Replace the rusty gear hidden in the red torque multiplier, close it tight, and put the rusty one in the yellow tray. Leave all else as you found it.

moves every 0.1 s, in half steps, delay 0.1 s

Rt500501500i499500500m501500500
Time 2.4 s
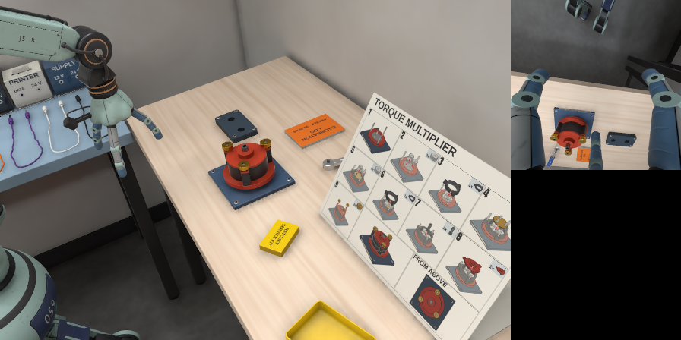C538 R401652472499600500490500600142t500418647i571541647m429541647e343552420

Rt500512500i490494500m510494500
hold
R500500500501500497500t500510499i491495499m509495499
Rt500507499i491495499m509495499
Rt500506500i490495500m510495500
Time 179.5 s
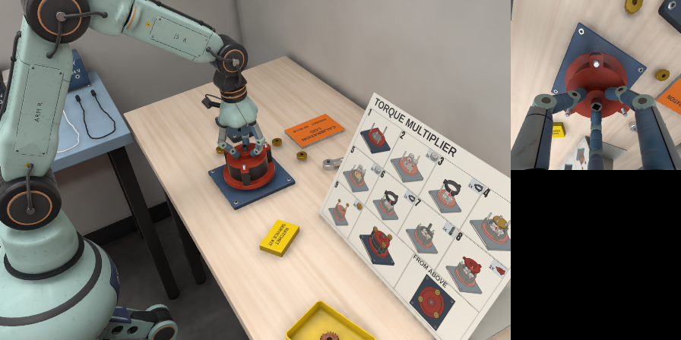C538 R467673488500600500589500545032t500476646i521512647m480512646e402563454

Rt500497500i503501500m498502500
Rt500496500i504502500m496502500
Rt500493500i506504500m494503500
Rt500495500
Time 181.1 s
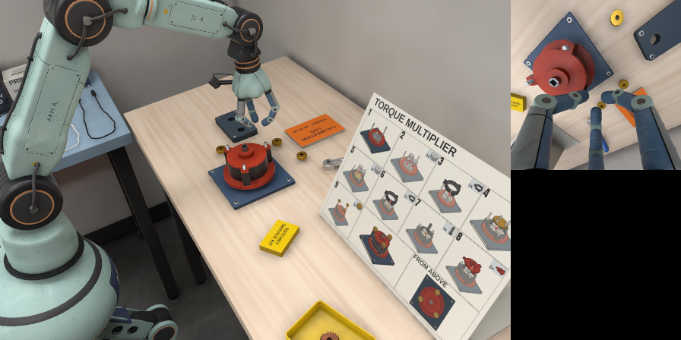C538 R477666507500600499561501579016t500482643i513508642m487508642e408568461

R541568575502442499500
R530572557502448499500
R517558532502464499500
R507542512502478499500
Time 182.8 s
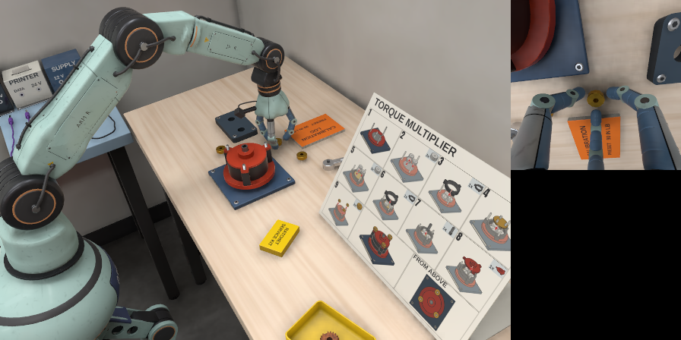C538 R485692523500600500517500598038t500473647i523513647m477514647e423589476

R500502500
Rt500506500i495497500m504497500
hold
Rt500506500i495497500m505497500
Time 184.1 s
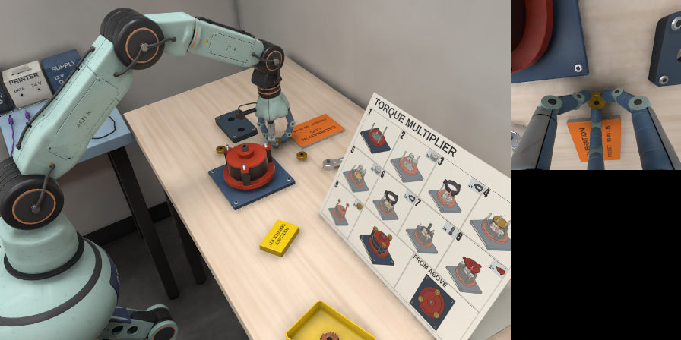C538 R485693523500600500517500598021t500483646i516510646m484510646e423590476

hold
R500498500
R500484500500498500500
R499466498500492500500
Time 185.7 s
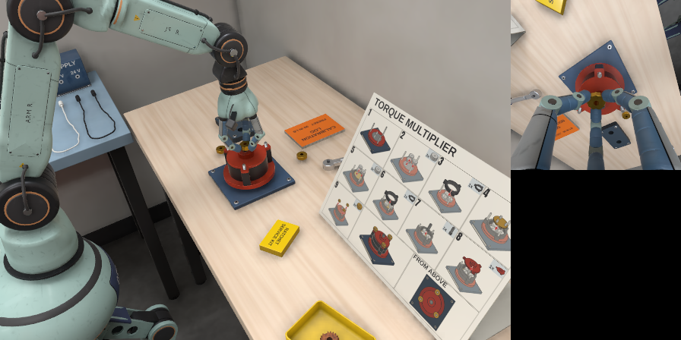C538 R467664479500600501416500555020t500483646i516510646m484510646e397559449

R496518490
hold
hold
hold
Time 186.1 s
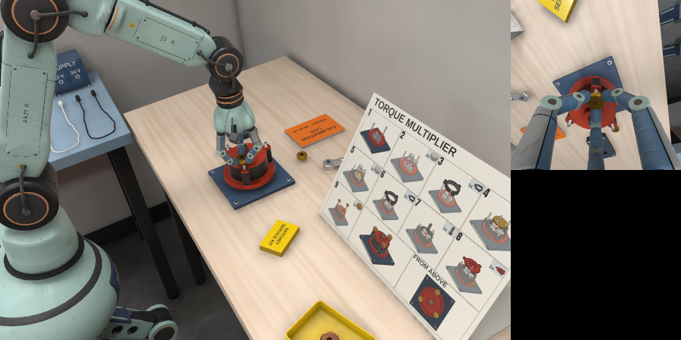C538 R466668474500600500411500545020t500483646i516510646m484510646e397559448

R502506499
R502512499
R502514499
R500512500
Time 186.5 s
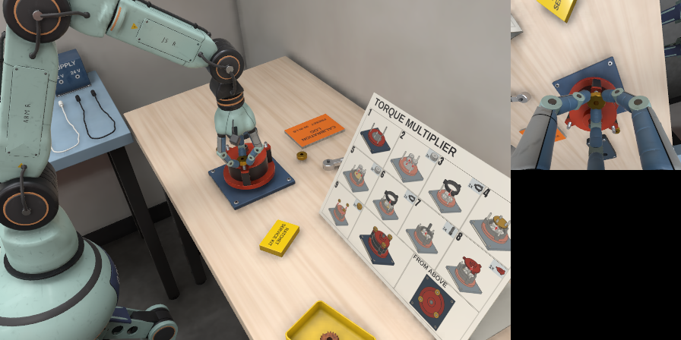C538 R466670474500600500411500545020t500483646i516510646m484510646e398559448

hold
hold
hold
R500502500
R500506500
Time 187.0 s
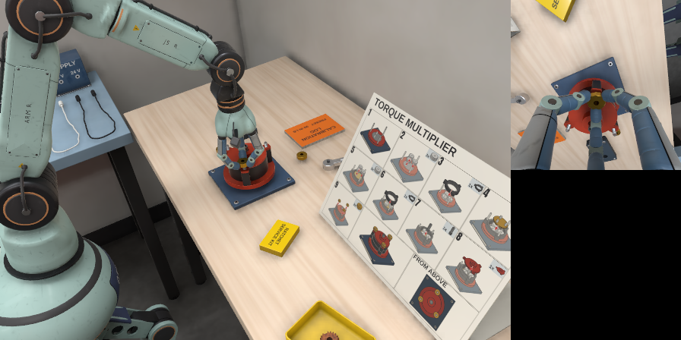C538 R466671474500600500411500545020t500483646i516510646m484510646e398560449

R500506500
R500504500500506500500
R499502498500548500500
R499502498500592500500
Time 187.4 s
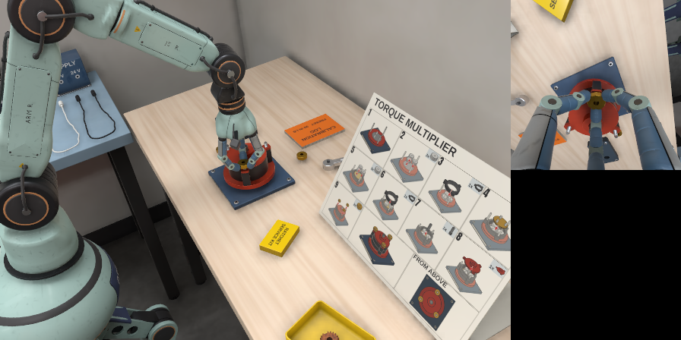C538 R466672474500600500414500551020t500483646i516509646m484510646e399560449

R499502498503612501500
R499502498503616501500
R497502499500616500500
R497502499500616500500
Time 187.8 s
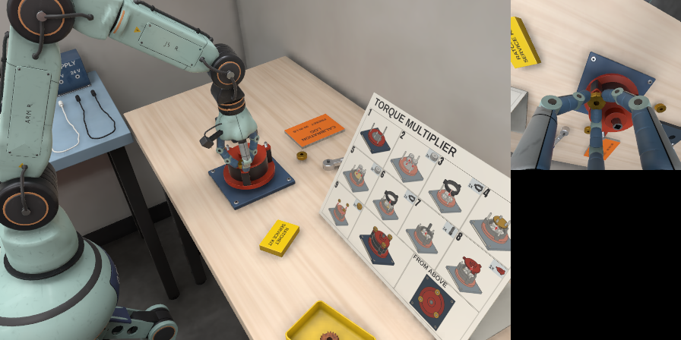C538 R466672474500600500479500598020t500483646i516509646m484510646e399560449

R497502499500616500500
R498502501500614500500
R500502500503616501500
R500502500503614501500
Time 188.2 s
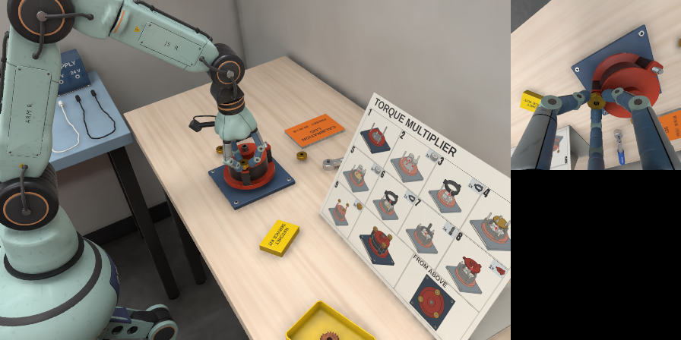C538 R466672474500600500561500579020t500483646i516509646m484510646e399560449

R498502501500616500500
R498502501500616500500
R500502500502616499500t500521488
R500502500502614499500
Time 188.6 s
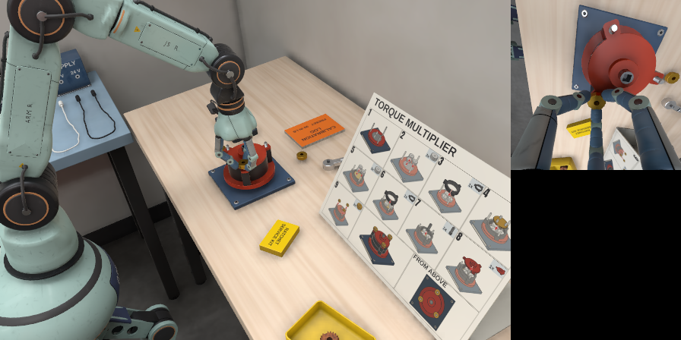C538 R466672474500600500600500503020t500483646i516509646m484510646e399560449

R500502500501616502500
R500502500501614502500
R500502500500616500500
R500502500500618500500
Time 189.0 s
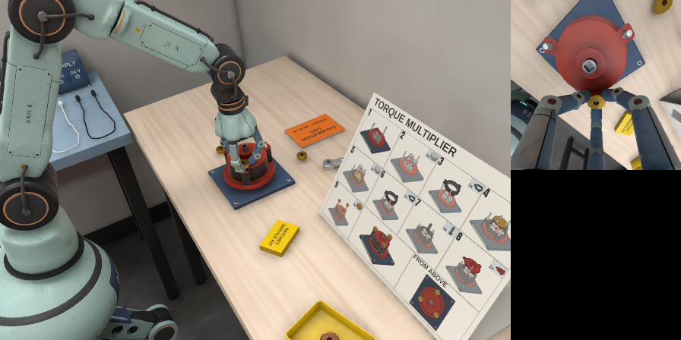C538 R466672475500600500567500426020t500482646i517509646m485510646e399560449

R500502500502616499500
R502502499502614499500
R502502499500616500500
R502502499500616500500
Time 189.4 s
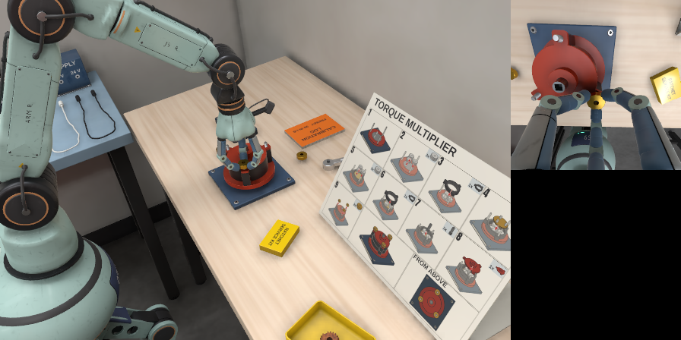C538 R466672475500600500486500401020t500482646i517508646m485510646e399560449

R502502499500614500500
R502502499500608500500t500517492i477488486m521487487
R500502500500566500500t500506497i492496496m508495496
R500502500500514500500t500499500i501500500m499500500
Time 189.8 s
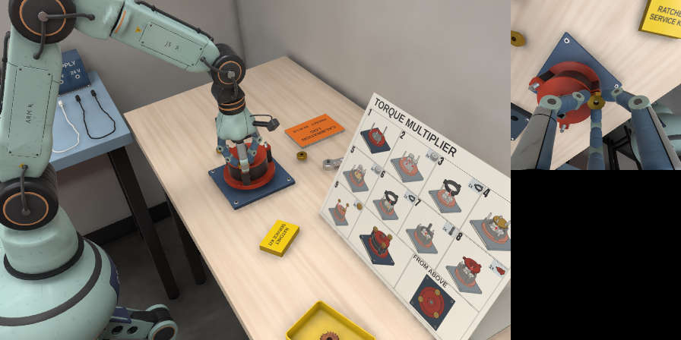C538 R466672475500600500419500441021t500482646i517509646m484510646e399560449

R499498498500454500500t500497500i503501500m498502500
R499496498500406500500t500495500i504502500m496503500
R499496498500384500500t500495500i505503500m496503500
R499496498500382500500t500496500i503503500m496502500
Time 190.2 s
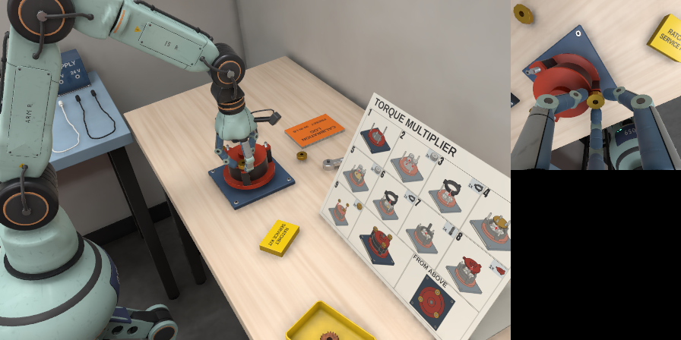C538 R466672474500600500451500413029t500477646i520510647m481512646e399560449

R500498500500380500500t500498500
R500500500499382498500m499500500
R500500500499382498500
R500500500498382501500
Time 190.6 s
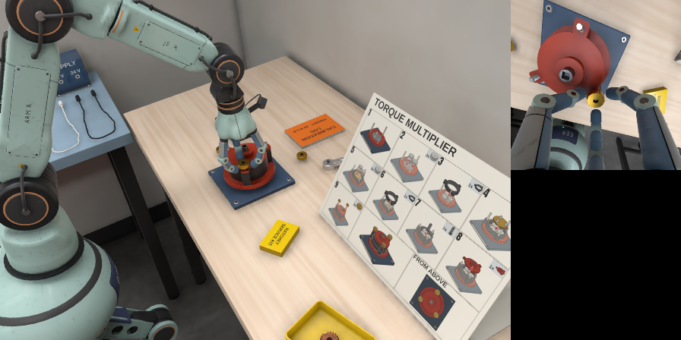C538 R466672474500600500538500407035t500474647i522513647m478513646e398560448

R500500500498380501500
R502500499500382500500
R500500500500382500500
R500500500498382501500
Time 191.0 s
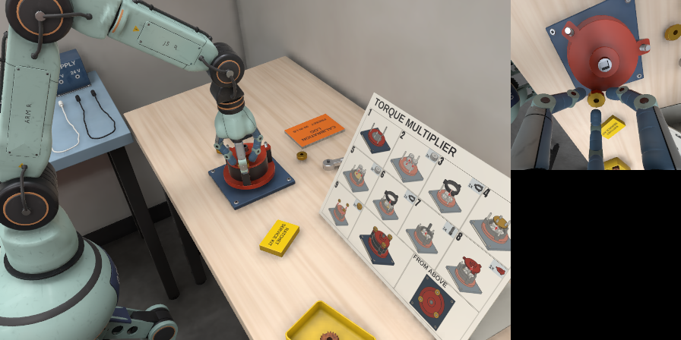C538 R466672474500600500596500472035t500474647i522513647m478513646e398560448

R500500500498382501500
R500500500500384500500
R500500500500382500500
R500500500500380500500
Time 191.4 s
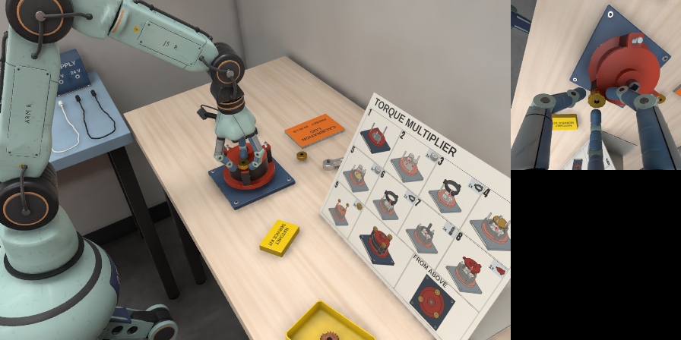C538 R466672474500600500582500557035t500474647i522513647m478513646e398560448

R500500500497382499500
R500500500497380499500
R500500500500382500500
R500500500500380500500
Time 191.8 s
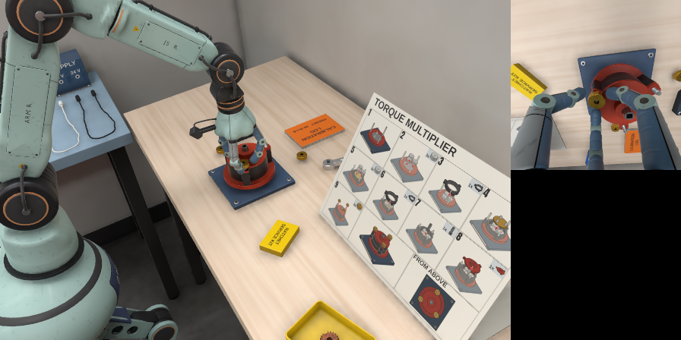C538 R466672474500600500506500600035t500474647i522513647m478513646e398560449

R500500500498382501500
R501500502498382501500
R501502502500382500500
R500504500499382498500
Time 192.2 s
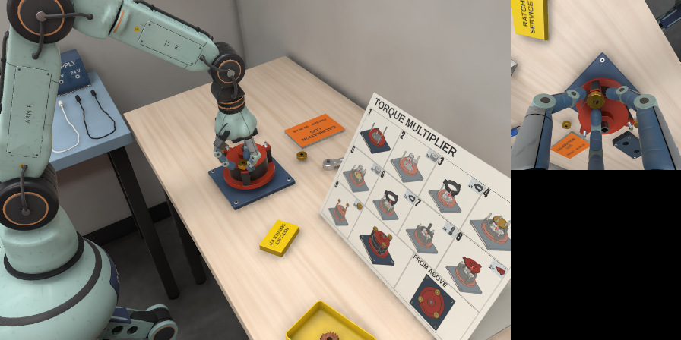C538 R466672474500600500426500567035t500474647i522513647m478513646e399560449

R500504500499382498500
R498502501500390500500t500505500i496497500m504498500
R500500500500432500500
R500500500500476500500t500505500i496497500m504498500
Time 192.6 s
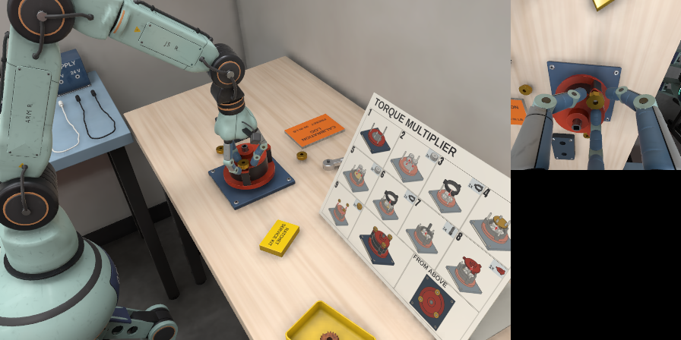C538 R466672474500600500400500491031t500477647i521512647m479512646e399560449

Rt500505500i495498500m504498500
Rt500501500i495498500m504498500
Ri498499500m504497500
Rt500509496i490494494m510494495
Rt500519491i479488487m520488488
Rt500525486i472484479m527484480
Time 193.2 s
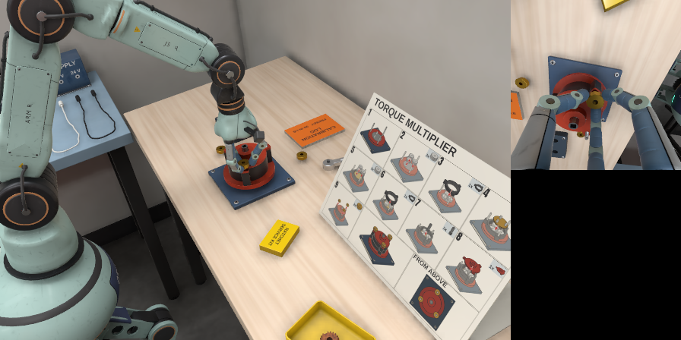C538 R466672474500600500401500487022t500480647i516509646m484509647e399560449

R500500500500526500500t500524487i472484481
R500500500500574500500
R500498500500606500500
R500498500500618500500i473485481
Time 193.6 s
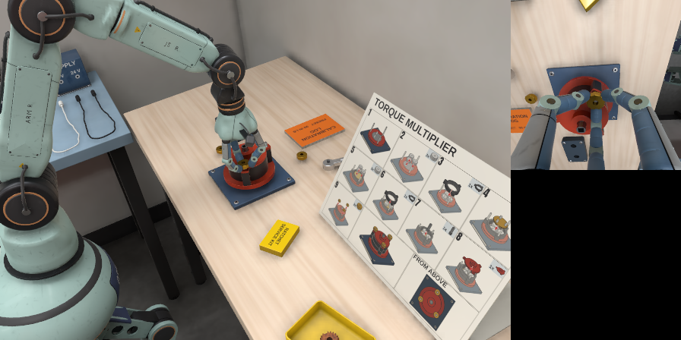C538 R466672474500600500403500523021t500481646i516509646m485510646e399560449

R500500500500620500500
R500500500502620499500
R500498500502618499500
R500498500501618502500
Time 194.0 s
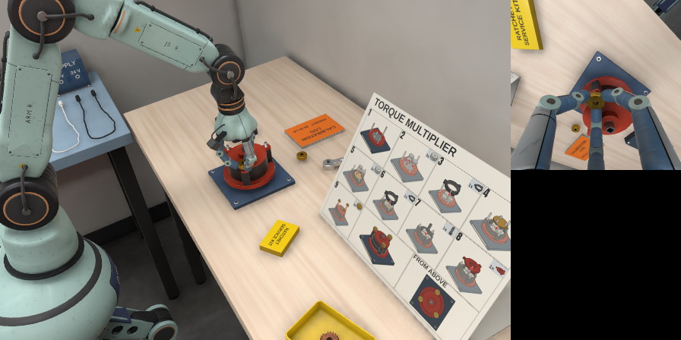C538 R466673475501600500457500590021t500482646i516509646m485510646e399560449

R500500500501620502500
R499500498502618499500
R499498498502620499500
R500498500500620500500
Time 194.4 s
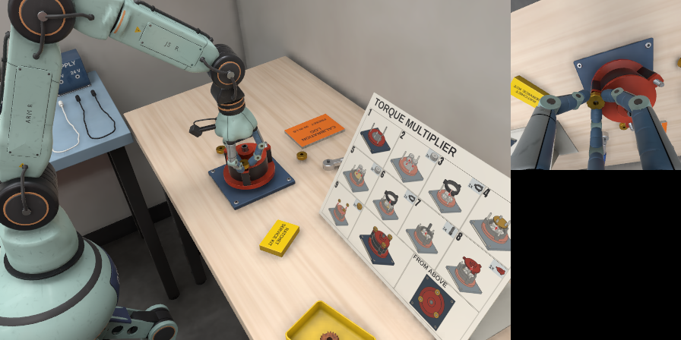C538 R466673474500600500544500590020t500482646i516509646m485510646e399560449

R500500500500618500500
R500500500502620499500
R500498500502620499500
R500498500502620499500t500522488m525482481
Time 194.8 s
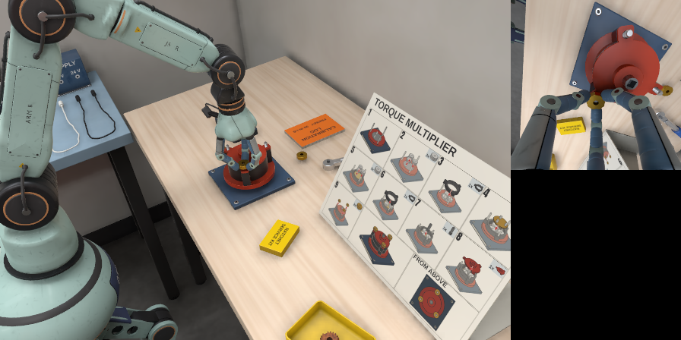C538 R466673474500600500598500522020t500482646i516509646m485510646e399560449

R500500500502620499500
R500498500502616499500
R500498500501618502500
R500500500501618502500
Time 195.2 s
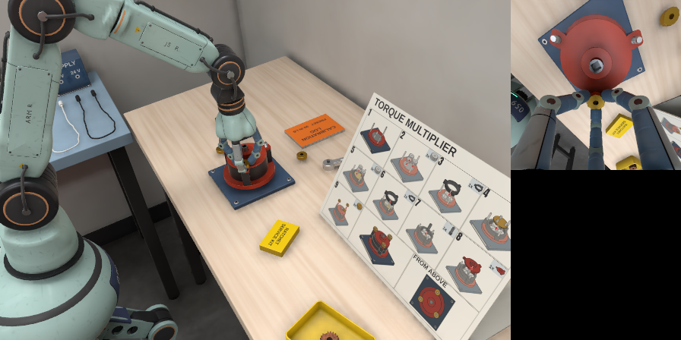C538 R466673474500600500578500438020t500482646i516509646m484509646e399560449

R500500500502620499500
R498498501501620497500
R498498501500620500500
R500500500500618500500
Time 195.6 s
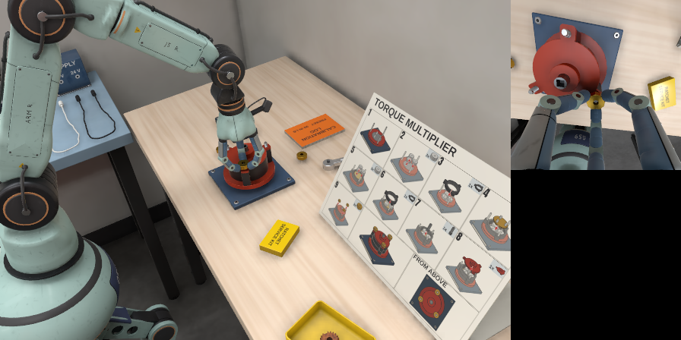C538 R466673474500600500499500400020t500482646i516509646m484509646e399560449

R500500500500618500500
R500498500502616499500
R500498500500592500500t500512495i485492492m514491492
R500498500500546500500t500500499i499500500m501500500
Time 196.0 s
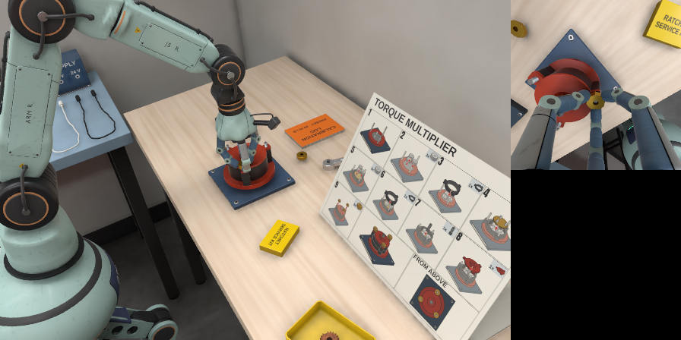C538 R466673474500600500423500436021t500482646i516509646m484509646e399560449

R500498500500484500500t500498500i502501500m498501500
R499498498500428500500t500496500i503502500m497501500
R499496498500392500500t500496500i503501500m497502500
R499496498498382501500
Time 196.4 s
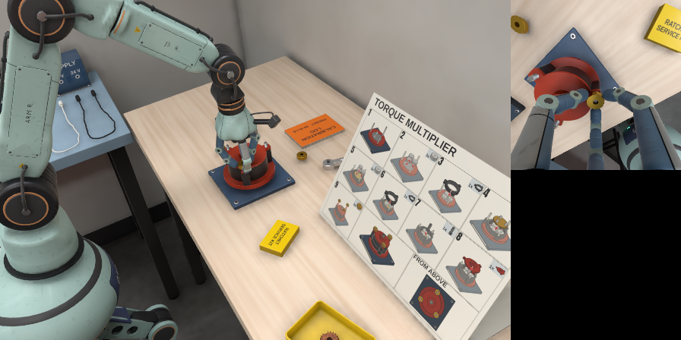C538 R466672474500600500442500419028t500478646i519511646m481511646e399560449

R500498500498382501500i502501500m498501500
R500500500500382500500t500499500i502501500
R500502500500380500500i502501500m498500500
R500500500500380500500
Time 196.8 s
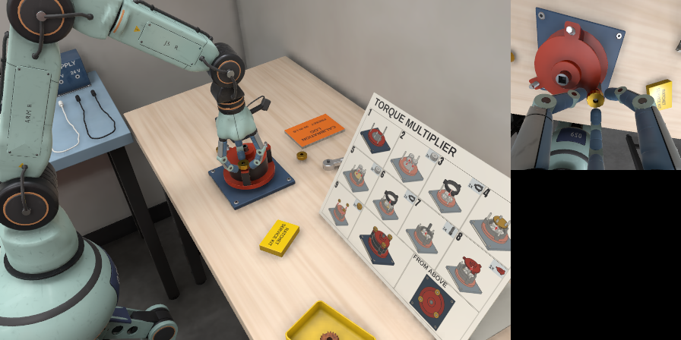C538 R466672474500600500527500404032t500475646i521512647m479512646e399560449

R500500500500382500500m499501500
R500500500500382500500
R500500500500382500500t500499500
R500500500499382498500
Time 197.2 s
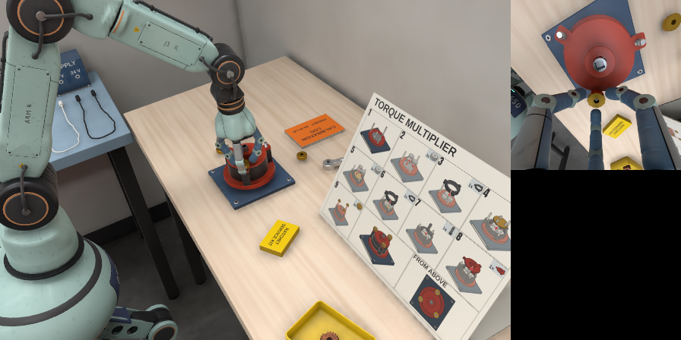C538 R466672474500600500592500461034t500475646i522512647m478513646e399560449

R500500500497382499500
R500500500498380501500
R500500500498382501500
R500500500500384500500
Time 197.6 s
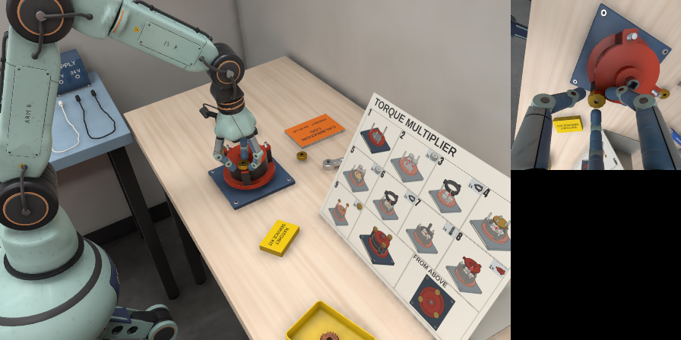C538 R466672474500600500587500549035t500474646i522512647m478513646e399560449

R500500500500384500500
R500500500498382501500
R500500500498380501500
R500500500500380500500
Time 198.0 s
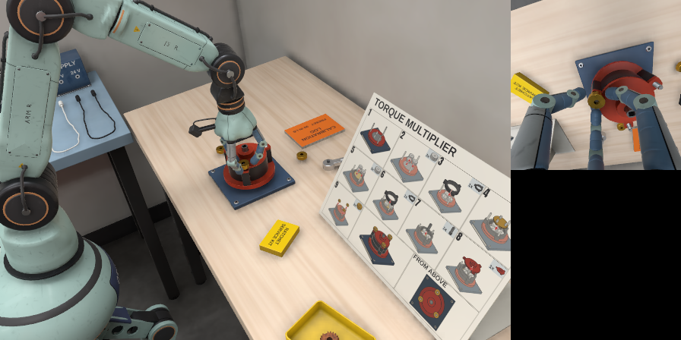C538 R466672474500600500517500599035t500474646i522512647m478513646e399560449

R500500500499382498500
R500500500499382498500
R500500500498382501500
R500502500498382501500
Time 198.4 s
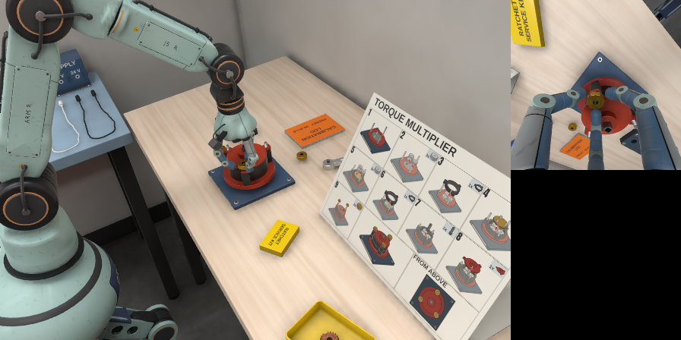C538 R466672474500600500434500575035t500474646i522512647m478513646e399560449

R501504502500382500500
R501504502500380500500
R500502500500408500500t500504500i495498500m504497500
R500500500500456500500
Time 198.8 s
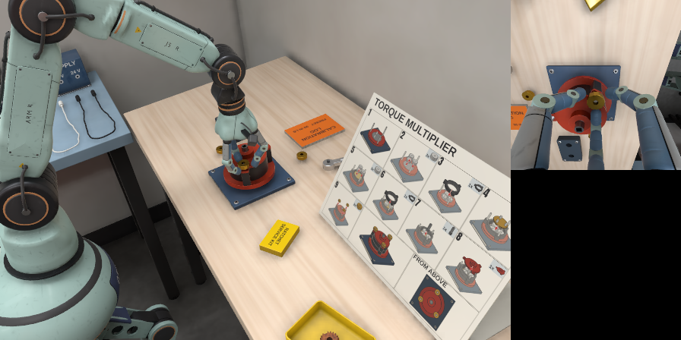C538 R466673474500600500400500498035t500474646i522512647m478513646e399560449

Rt500504500
Rt500504500i495497500m504498500
Rt500504500m504498500
Rt500500501i499499500m501500500
Rt500508496i489493493m511494494
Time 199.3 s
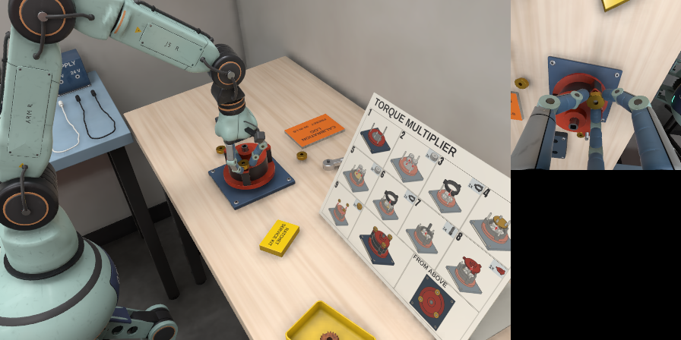C538 R466672474500600500401500487024t500480647i517510648m482510647e399560449

R500502500500526500500t500517491i478487486m521488487
R500502500500574500500t500523487i472484479m528484480
R500500500500608500500i472485480m527484481
R500498500500618500500i472485481
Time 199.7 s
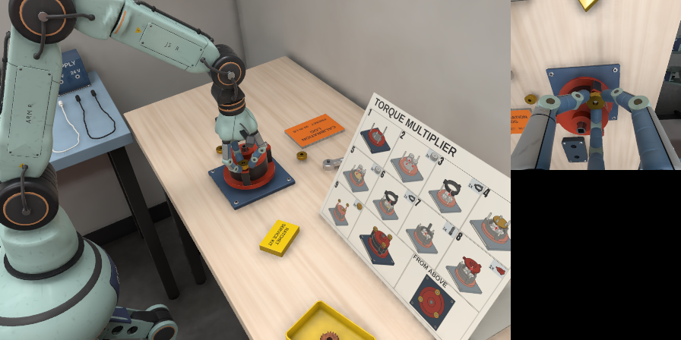C538 R466673474500600500403500523021t500481646i516509646m484510646e399560449

R500498500502620499500
R500498500502616499500t500521489
R500498500500618500500
R500498500500618500500
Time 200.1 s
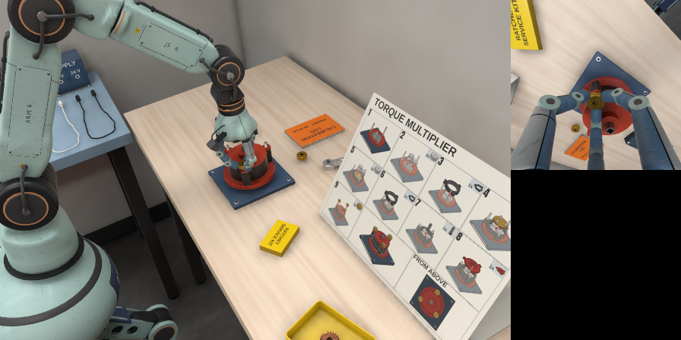C538 R466673474500600500457500590021t500482646i515509646m484510646e399560449

R500498500500618500500
R500498500502620499500
R500498500502618499500
R500498500503620501500
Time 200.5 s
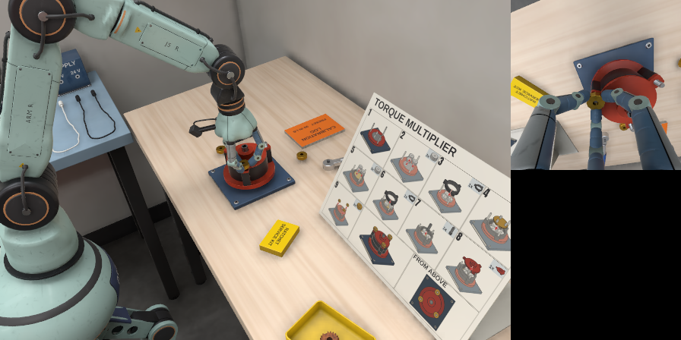C538 R466673475500600500544500590021t500482646i516509646m484510646e399560449

R500498500503618501500
R499498498500618500500
R499498498500618500500m526483482
R500500500502620499500
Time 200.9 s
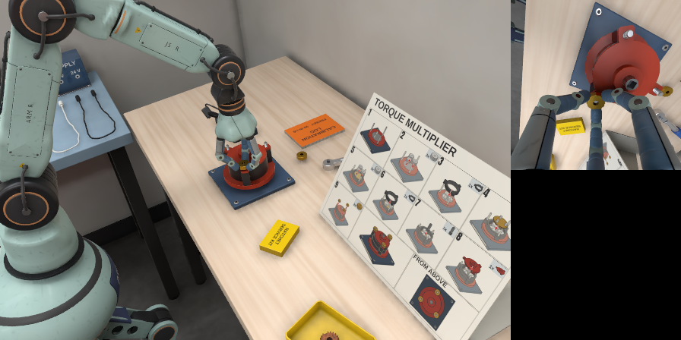C538 R466673475500600500597500523021t500482646i516509646m484510646e399560449

R499500498502620499500
R499498498500620500500
R500498500501618502500
R499500498502620499500
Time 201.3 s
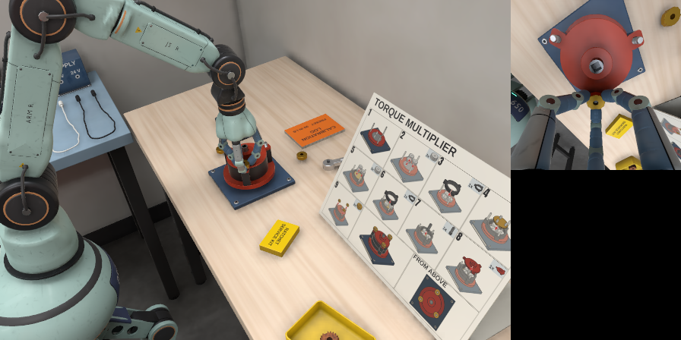C538 R466673475500600500578500438021t500482646i516509646m484510646e399560449

R499500498502620499500
R498498501500616500500
R498498501500620500500
R498500501500618500500
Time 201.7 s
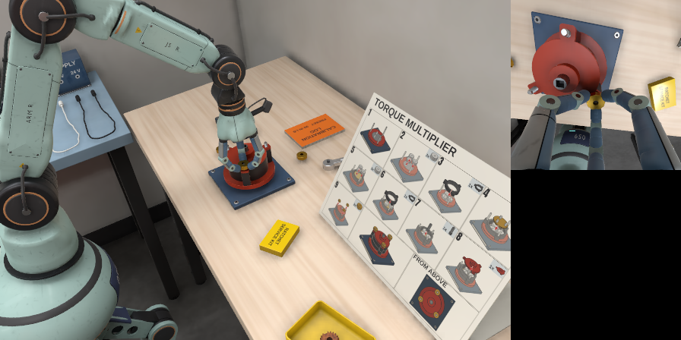C538 R466673474500600500500500400021t500482646i516509646m484510646e399560449

R500498500502620499500i472486481m525483482
R500498500502618499500
R498498501500592500500t500511495i485492492m514491492
R498498501500542500500t500501500i500499500m501500500
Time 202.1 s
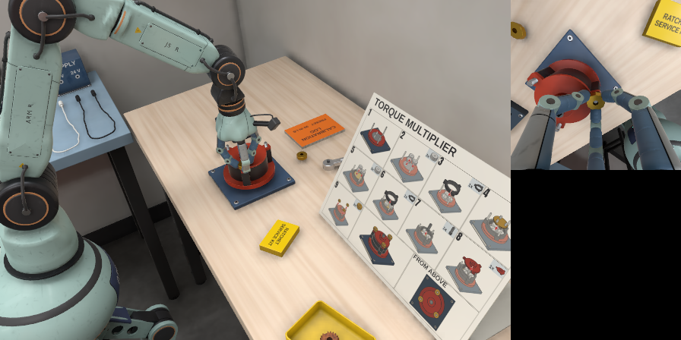C538 R466673474500600500423500436021t500481646i515509646m484509646e399560449

R500498500500486500500t500498500i502501500m499501500
R499498498500428500500t500496500i503502500m497502500
R499498498498392501500m497502499
R500496500498384501500
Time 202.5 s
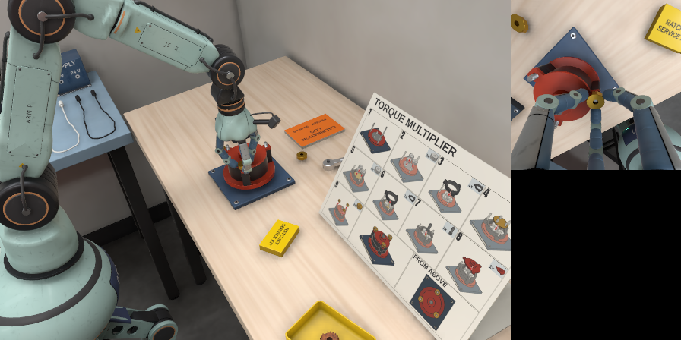C538 R466673474500600500442500419028t500477646i519511646m482511646e399560449

R500498500500380500500i502501500m498501500
R500500500500382500500t500499500i502501500
R500500500500380500500t500498500i502501500m498501501
R500500500500380500500
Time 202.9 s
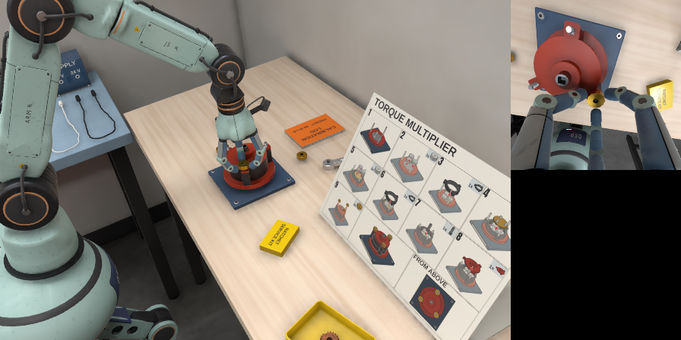C538 R466672474500600500527500404031t500476646i521512646m480512646e399560449

R502500499500380500500i501501500
R500500500498382501500
R500500500498382501500
R500500500500382500500
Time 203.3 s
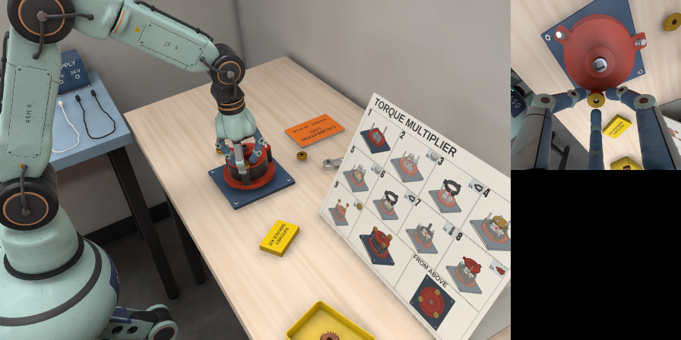C538 R466672474500600500592500461034t500475646i522513646m478513646e399560449

R500500500500382500500
R500500500499382498500
R500500500499380498500
R500500500498382501500
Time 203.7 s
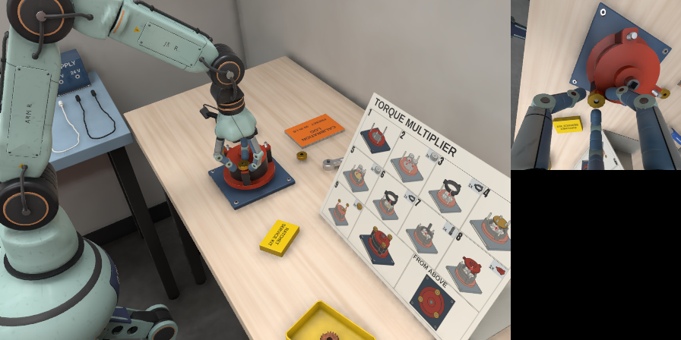C538 R466672474501600500587499549034t500475646i522513646m478513646e399560449

R500500500498384501500
R500500500498382501500
R500500500500380500500
R500500500500380500500
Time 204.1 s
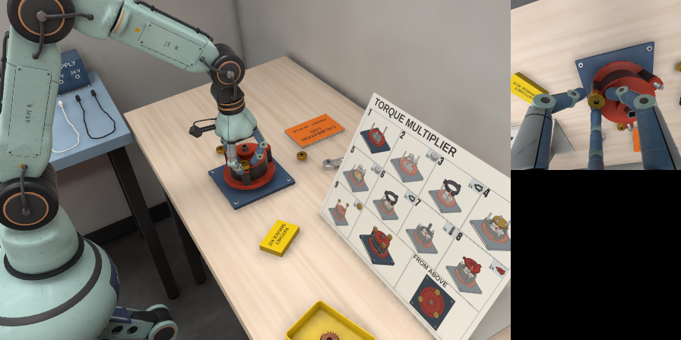C538 R466672474500600500517500599034t500475646i522513646m478513646e399560449

R500500500497384499500
R500500500497382499500
R500500500500382500500
R500502500500380500500
